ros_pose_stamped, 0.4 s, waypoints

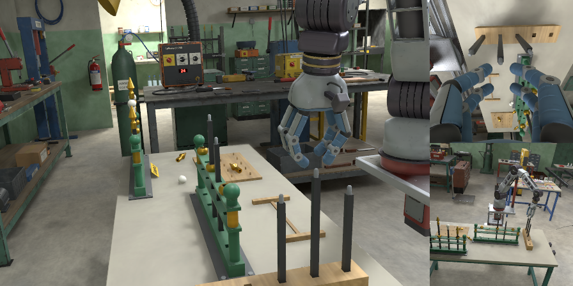R 727 302 296, 1 -17 -99, 100 0 1, 26, tips 19 -21 146, 18 21 146, -18 22 146, -18 -21 146. Base. Camera 1014 917 505, -18 -95 -26, -98 20 -5
pose: {position: {x: 0.7268, y: 0.3021, z: 0.2964}, orientation: {x: 0.706, y: 0.703, z: -0.057, w: 0.062}}
gripper: {position: 0.0262}
thumb: {thumb_x: 0.0185, thumb_y: -0.0210, thumb_z: 0.1464}
index: {index_x: 0.0184, index_y: 0.0212, index_z: 0.1465}
middle: {middle_x: -0.0184, middle_y: 0.0219, middle_z: 0.1462}
ring: {ring_x: -0.0184, ring_y: -0.0212, ring_z: 0.1463}
base: {forward: 0.0000, left: 0.0000, turn_left: 0.000}

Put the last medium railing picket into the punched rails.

pose: {position: {x: 0.7270, y: 0.3021, z: 0.2524}, orientation: {x: 0.705, y: 0.704, z: -0.061, w: 0.060}}
gripper: {position: 0.0260}
index: {index_x: 0.0184, index_y: 0.0216, index_z: 0.1466}
middle: {middle_x: -0.0184, middle_y: 0.0212, middle_z: 0.1462}
ring: {ring_x: -0.0184, ring_y: -0.0213, ring_z: 0.1462}
base: {forward: 0.0000, left: 0.0001, turn_left: 0.000}
